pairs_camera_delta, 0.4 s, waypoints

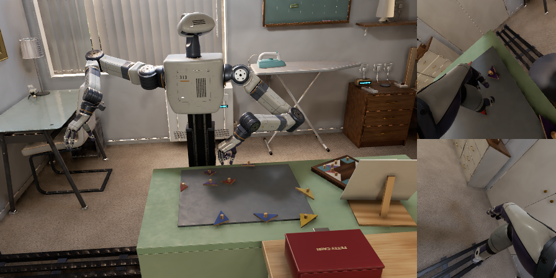R -589 19 1609, 4 91 42, -67 34 -66, 96, tips 15 -12 123, 21 106 124, 4 106 125, -13 107 122, -28 104 102. L 83 106 1587, 5 91 42, 100 -7 3, 13, tips 15 -28 125, 16 -67 125, 7 -44 75, -10 -41 66, -21 -39 60. Base. Camera 1684, -4 -91 -42

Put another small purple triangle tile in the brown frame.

R: position x=+0 y=+0 z=+0 rotation rx=-0.1 ry=+0.0 rz=-0.1 | L: position x=-73 y=+10 z=+11 rotation rx=+0.1 ry=+4.8 rz=+2.4 grip=-1 thumb thumb_x=+0 thumb_y=+0 thumb_z=+0 index index_x=+0 index_y=+0 index_z=+0 middle middle_x=+0 middle_y=+0 middle_z=-1 little little_x=+0 little_y=+0 little_z=+0 | base forward=+0 left=+0 turn_left=+0.0
